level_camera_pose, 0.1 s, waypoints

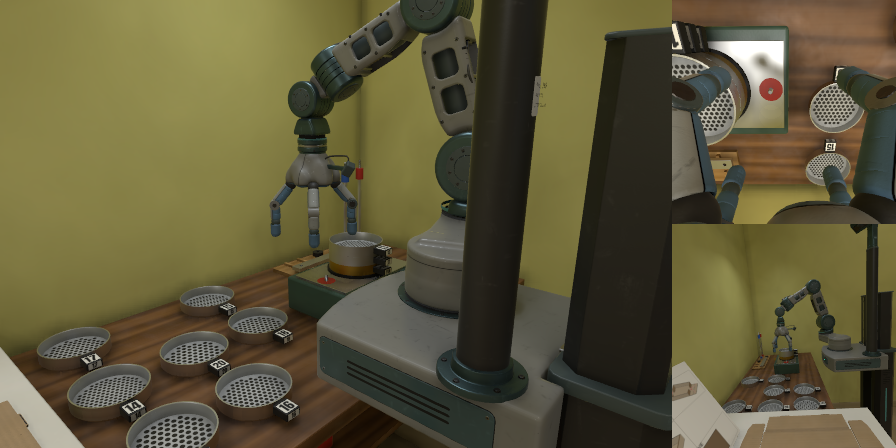R -46 267 953, 1 100 0, -100 1 -5, 139, tips 0 -79 157, 79 0 158, 0 79 158, -79 0 158. Base. Camera 478, 0 26 97, 100 0 0
R488567488501600500400501495139t500500500i500500500m500500500r500500500 B500500500

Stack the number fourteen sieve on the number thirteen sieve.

R458574461500600500400500496139t500499500i501500500
